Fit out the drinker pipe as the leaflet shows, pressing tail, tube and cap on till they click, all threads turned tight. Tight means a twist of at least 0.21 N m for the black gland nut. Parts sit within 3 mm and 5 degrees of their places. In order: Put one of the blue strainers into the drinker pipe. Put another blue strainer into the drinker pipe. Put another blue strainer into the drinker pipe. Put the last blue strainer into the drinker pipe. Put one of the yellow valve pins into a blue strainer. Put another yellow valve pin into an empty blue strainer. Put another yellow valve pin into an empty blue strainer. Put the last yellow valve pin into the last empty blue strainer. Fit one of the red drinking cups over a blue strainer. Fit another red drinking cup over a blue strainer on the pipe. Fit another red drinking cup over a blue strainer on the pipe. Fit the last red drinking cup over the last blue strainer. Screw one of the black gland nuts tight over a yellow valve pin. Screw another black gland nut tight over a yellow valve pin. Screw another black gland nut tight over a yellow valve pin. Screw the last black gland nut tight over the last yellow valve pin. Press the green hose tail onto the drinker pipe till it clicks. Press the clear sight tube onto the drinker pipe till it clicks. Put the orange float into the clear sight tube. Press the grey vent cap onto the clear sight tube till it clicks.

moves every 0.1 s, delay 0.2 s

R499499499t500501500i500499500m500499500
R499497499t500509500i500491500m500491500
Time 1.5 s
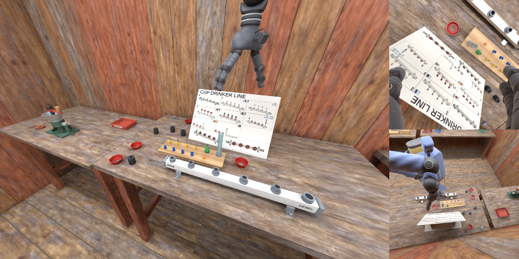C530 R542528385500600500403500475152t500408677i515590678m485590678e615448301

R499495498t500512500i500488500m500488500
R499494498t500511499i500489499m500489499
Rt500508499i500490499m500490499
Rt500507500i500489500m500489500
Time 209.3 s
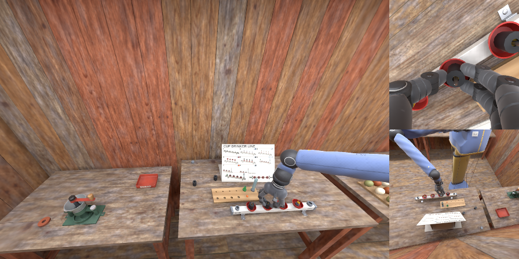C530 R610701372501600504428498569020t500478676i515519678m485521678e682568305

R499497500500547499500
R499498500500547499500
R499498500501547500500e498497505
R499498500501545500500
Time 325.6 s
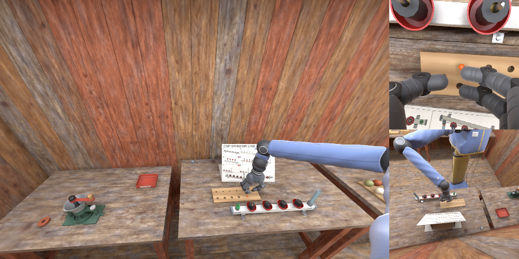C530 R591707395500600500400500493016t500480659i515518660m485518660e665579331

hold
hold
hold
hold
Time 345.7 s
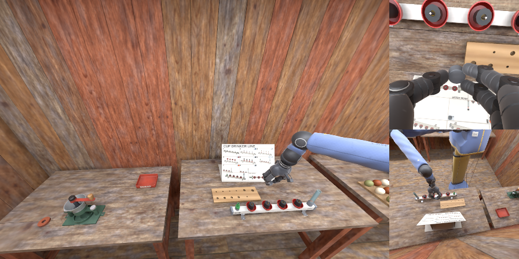C530 R627679393499598518400500493019t500480677i515523678m485522678e687566291

R558485480
R558485479
R558484480
R556485480
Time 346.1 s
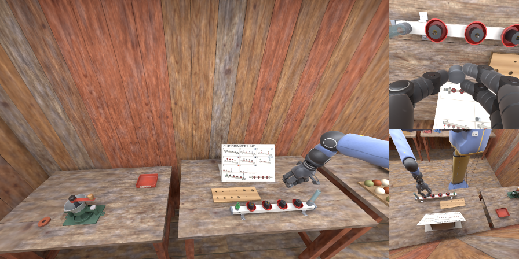C530 R649674387498598518400499493019t500480677i515523678m485522678e691563276

R552486482
R545488484i500496499m500496499
R533491488e502513483
R521493492
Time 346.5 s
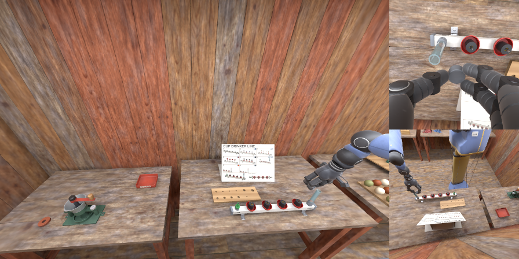C530 R675668379498598518400499493019t500480677i515522678m485522678e693559258

R510495496
R503497497
hold
hold
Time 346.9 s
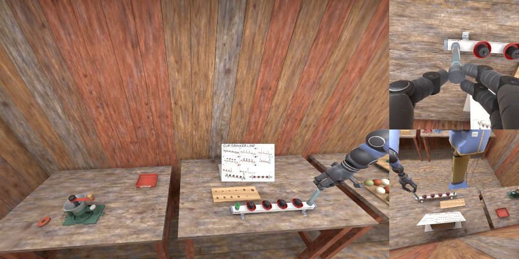C530 R681665377498598518400500493019t500480677i515522678m485521678e693562255

R499498500500500501500
R500499500499500502500
R500501500
R500503500
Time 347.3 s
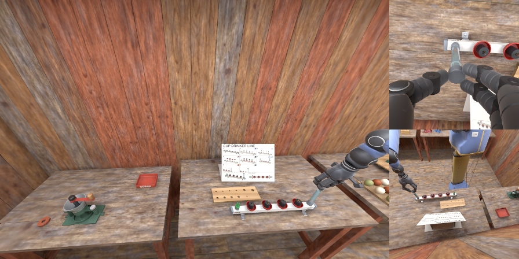C530 R681665377497598518400499493019t500480677i515522678m485521678e694562255

R499505499
R498506498
R498508498
R499510498
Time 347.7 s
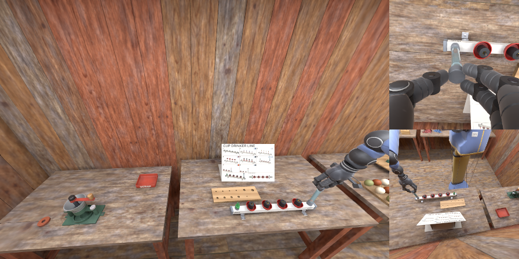C530 R681668377497598517400498493019t500480677i515522678m485521678e693562256

R499511499
R499510499
R499505499
hold
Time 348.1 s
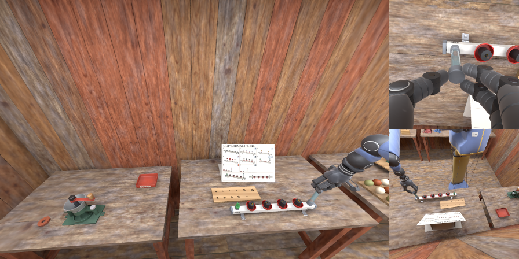C530 R681674377497598517400498493019t500480677i515522678m485521678e693562258

Rt500502499i500497499m500497499
hold
Ri500498499m500498499
Rt500501500i500499500m500499500
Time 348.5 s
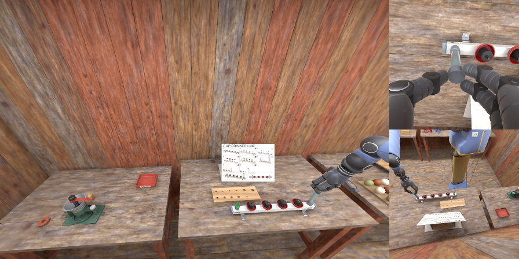C530 R681674377497598517400498493020t500479677i515522678m485521678e693562258

Rt500499500i500501500m500501500
R499497499t500498500i500503500m500503500
Rt500497500i500504500m500504500
R499495499495500499500t500496500i500505500m500505500
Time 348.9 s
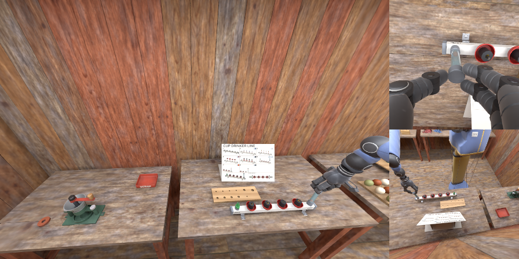C530 R681674377497598517400498493021t500478677i515523678m485522678e693562257

R499492500490500498500t500494500i500503500m500503500
R498490502488500498500i500500501
R498491501489500498500
Ri500499500
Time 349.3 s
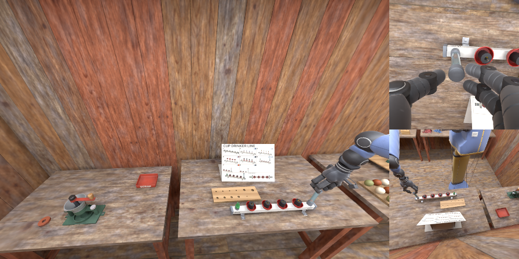C530 R681672377499600506400499493032t500472677i515527678m485527678e692562267

R499496499497500499500
R499497498
hold
Rt500505500i500496500m500495500
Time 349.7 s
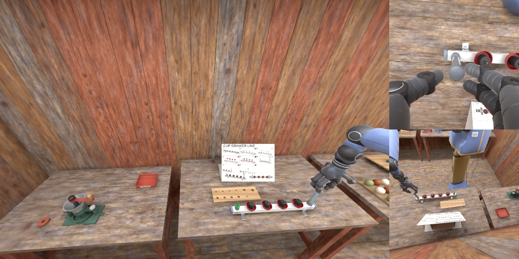C530 R681671377500600500400500493032t500472677i515526678m485527678e692562271

Rt500506500
R499499499t500506500i500495500m500495500
Rt500506500i500495500m500494500
Rt500506500i500495500m500495500
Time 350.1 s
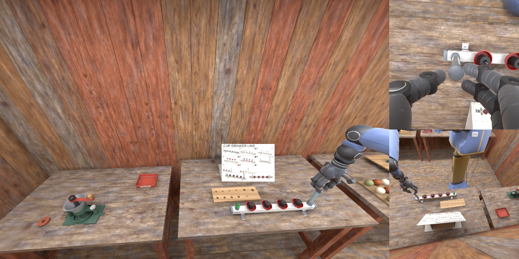C530 R681671377500600500400500493023t500477677i515522678m485522678e692562272

Rt500506500i500495500m500494500
Rt500506500i500495500m500494500
Rt500506500i500495500m500494500
Rt500506500i500495500m500494500
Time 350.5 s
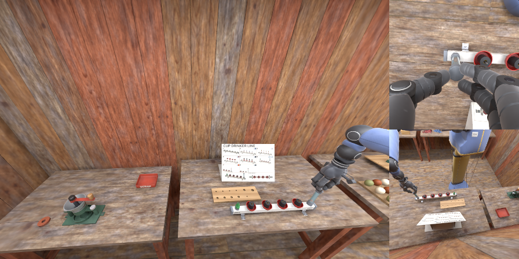C530 R681671377500600500400500493011t500483677i515517678m485517678e692562272

Rt500506500i500495500m500494500
Ri500495500m500494500
Ri500495500
Rt500502499i500499500m500498499
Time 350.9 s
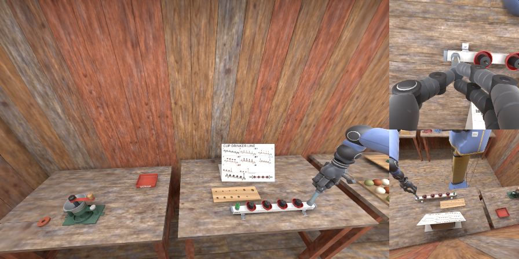C530 R681671377500600500400500493000t500491677i515511678m485509679e692562272

R499499499t500504498i500498499m500497498
Rt500505497i500497498m500496498
R499499498t500509496i500494497m500493497
R499499498t500506497i500496498m500494498
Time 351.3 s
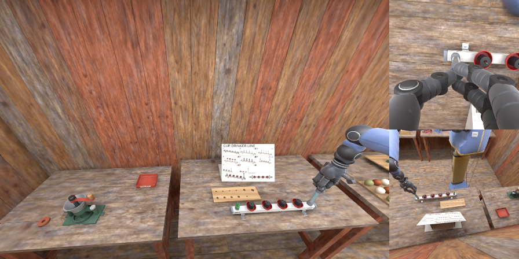C530 R681671377500600500400500493000t500494675i515507677m485506677e692562272

Rt500501500i500500501m500498500
R499500499i500500501
R499503499
R499505499t500503499i500498499m500497499
R499508499t500506497i500496498m500495498
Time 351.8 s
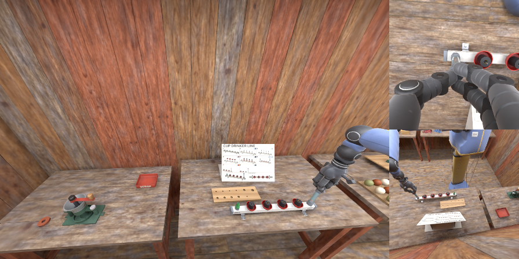C530 R681671378500600500400500493000t500494676i515508678m485506678e692562272

R499511499
R500513498t500508496i500496498m500494497
R499514499t500508497i500496498m500494498
R499510499
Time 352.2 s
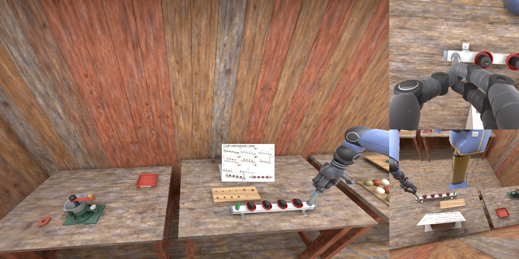C530 R682672378501600501400501493000t500494675i515506677m485505677e692562273

R499504499
R499500499
R498496499
R498495499
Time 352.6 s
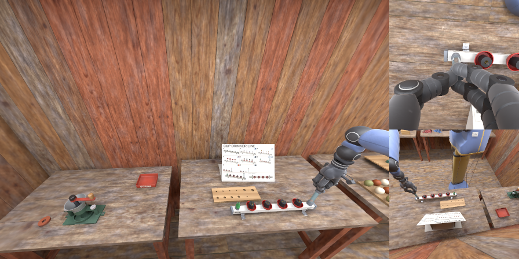C530 R682672378500600500400500493000t500495675i515506676m485506677e692562273

hold
hold
hold
R499498498
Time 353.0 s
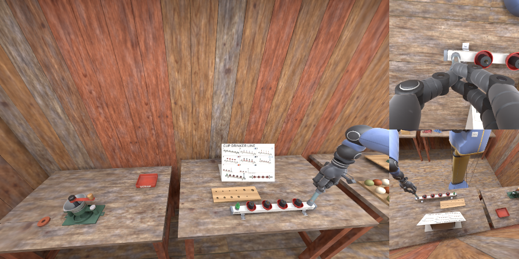C530 R681671377500600500400500493000t500495675i515506676m485505677e691562272

hold
Rt500506497i500496499
Rt500501499i500501500m500499499
R498498499t500488501i500511501m500511500
Rt500480501i500518501m500519500
R498499498t500480501i500517501m500519501
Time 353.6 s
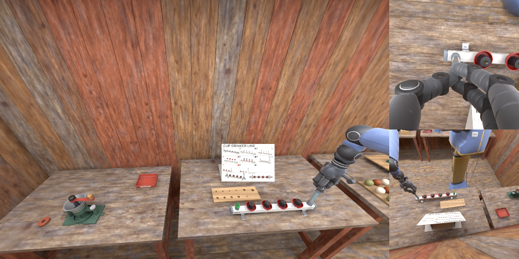C530 R681671377500600500400500493000t500494675i515507677m485506678e691562272

hold
hold
R499499499
R499500499
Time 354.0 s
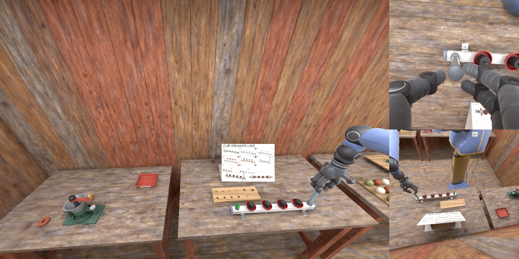C530 R681671377500600500400500493027t500474676i515524678m485524678e692562272

R499503499
R499505499
R499507499
R499506499
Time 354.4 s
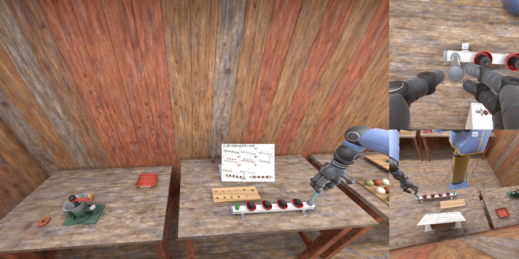C530 R681673377500600500400500493031t500473676i515526678m485526678e691562272

R499503498
hold
hold
hold
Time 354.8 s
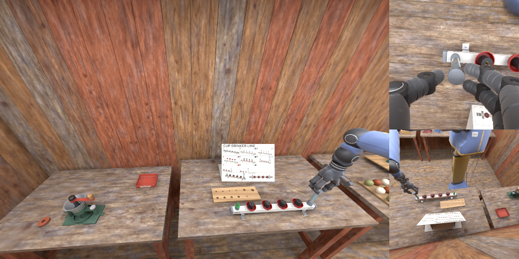C530 R681675377500600500400500493031t500473676i515526678m485526678e691562272

Rt500504500i500496500m500495500
hold
Rt500504500i500496500m500495500
Rt500504500i500495500m500498500
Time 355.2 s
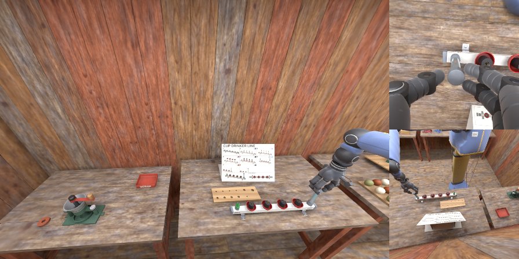C530 R681675377500600500400500493027t500474676i515524678m485524678e691562272

Rt500504500m500500499
Rt500504500i500500501
Rt500501499i500499499m500497499
Rt500501499i500498499m500495499
Rt500502499i500496498
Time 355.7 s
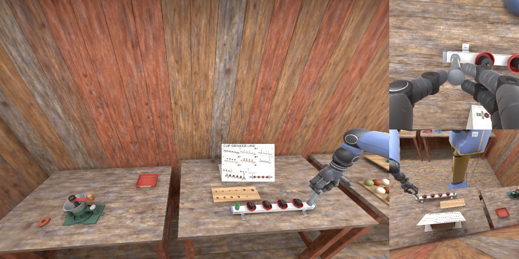C530 R681675377500600500400500493021t500478676i515521678m485522678e691562272

Ri500497499
hold
Rm500497500
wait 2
R499498499
R499496499
R499495499
R499494499
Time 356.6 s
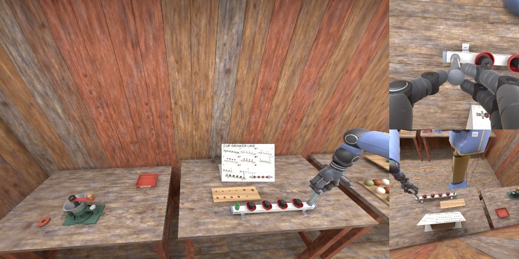C530 R681675377500600500400500493020t500478676i515521678m485522679e691562272

R499494499
R499495499m500496499
hold
hold
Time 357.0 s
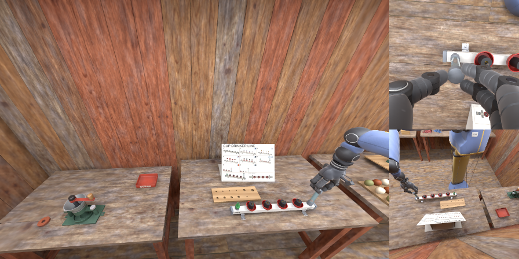C530 R681673377500600500400500493018t500480676i515520678m485520678e691562272

hold
Rt500499500i500500501m500499499
R499497498t500492501i500508501m500507500
Rt500482501i500517501m500517500
R499496499t500480500i500520500m500520500
R499492499
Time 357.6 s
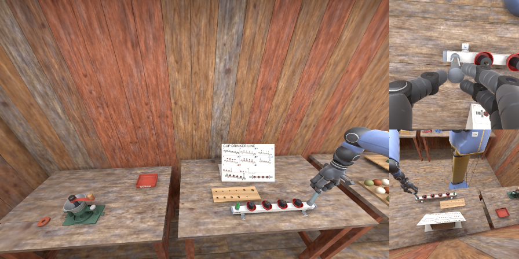C530 R681673377500600500400500493025t500476676i515523678m485523678e691562272

R498487498t500493500
R495482495
R492479492
R485478487
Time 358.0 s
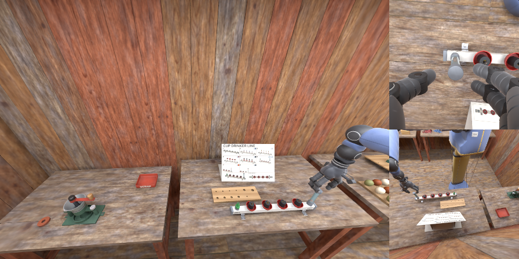C530 R681670377500600500400500493059t500458677i515540678m485540678e691562271

R479478482
R475478479e502489485
R472477475e501480484
R470476474e501478483
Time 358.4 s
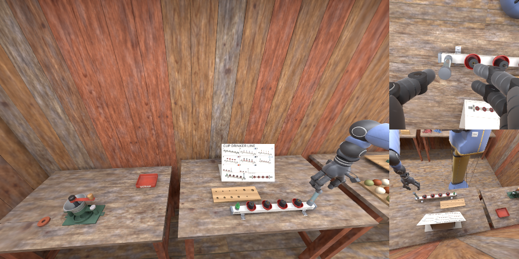C530 R673660370501600501400501493060t500458677i515540678m485541678e693560264

R468475472e500478483
R468474473e499477485
R473479476e499479486
R481485483e499483490
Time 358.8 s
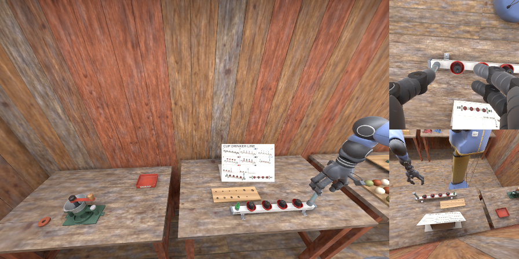C530 R660651359501600501400501493060t500458677i515540678m485541678e693550257

R488491490e499487495
hold
hold
R499498499
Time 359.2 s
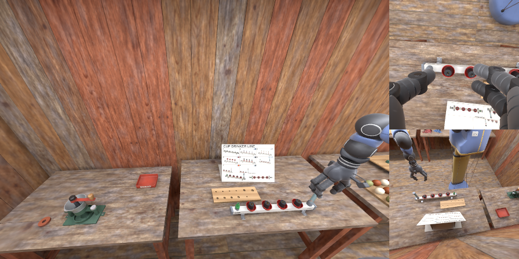C530 R655647354501600500400501493060t500458677i515540678m485541678e693545255

hold
hold
hold
hold
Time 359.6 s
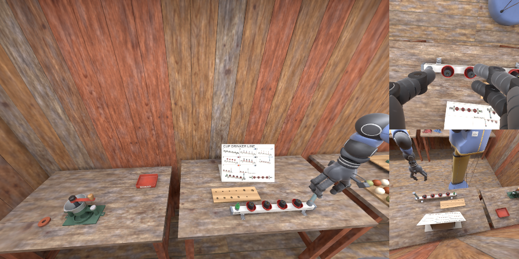C530 R655647354500600500400500493060t500458677i515540678m485541678e692545255

hold
hold
hold
hold
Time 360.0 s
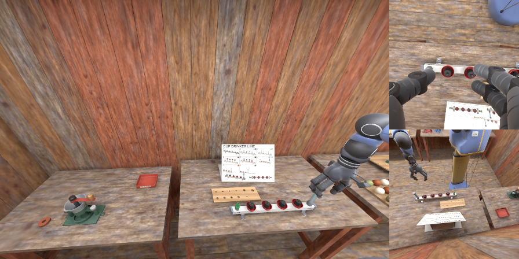C530 R655647354500600500400500493060t500458677i515540678m485541678e692545255

hold
hold
hold
hold
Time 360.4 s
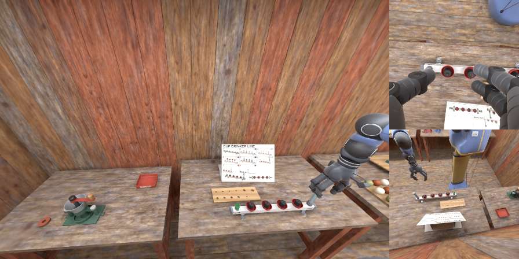C530 R655647354500600500400500493060t500458677i515540678m485541678e692545255

done
